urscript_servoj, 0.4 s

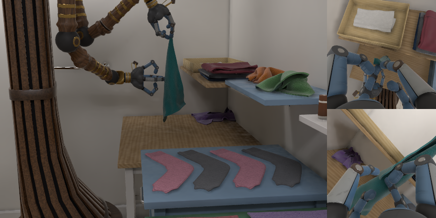R joints 18 -7 -66 68 70 57 27, 564 68 1031, 100 -7 -5, -7 -100 0, 28, tips 0 -21 174, 34 0 132, 0 27 179, -34 0 133. L joints -68 11 35 122 -28 -104 155, 595 9 1268, 51 10 -85, 66 -69 31, 1, tips 0 7 177, 34 0 132, 3 -14 180, -34 0 132. Torso joints 724. Camera 46 -1943 1282, 25 95 -20, 97 -26 -1
servoj([0.3145, -0.1184, -1.1525, 1.1915, 1.2219, 0.9896, 0.4780]) # right
rq_move(218) # right
set_thumb([0.000, -0.021, 0.174]) # right
set_index([0.034, 0.000, 0.132]) # right
set_middle([0.000, 0.027, 0.179]) # right
set_ring([-0.034, 0.000, 0.133]) # right
servoj([-1.1792, 0.1976, 0.6184, 2.1318, -0.4955, -1.8212, 2.7115]) # left
rq_move(254) # left
set_thumb([0.000, 0.007, 0.177]) # left
set_index([0.034, 0.000, 0.132]) # left
set_middle([0.003, -0.014, 0.180]) # left
set_ring([-0.034, 0.000, 0.132]) # left
set_torso([0.724])

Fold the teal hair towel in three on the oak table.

servoj([0.3143, -0.1196, -1.1504, 1.1924, 1.2209, 0.9872, 0.4775]) # right
rq_move(255) # left
set_thumb([0.000, 0.003, 0.175]) # left
set_middle([0.000, -0.006, 0.176]) # left
set_ring([-0.033, 0.000, 0.133]) # left
